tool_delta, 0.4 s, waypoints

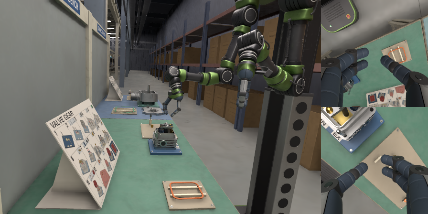R 70 274 1221, -27 96 -10, -85 -19 49, 23, tips 0 -20 145, 12 19 147, -12 20 147. L 304 117 758, 0 100 0, -39 0 -92, 20, tips 0 19 145, 12 -18 146, -12 -18 147. Base. Camera 437, 1 19 98, 100 -6 0

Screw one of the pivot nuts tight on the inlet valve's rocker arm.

R489525523495501409499t500501500i500499500m500499500 L499501501500500500499t500500500i500500500m500500500 B500500500
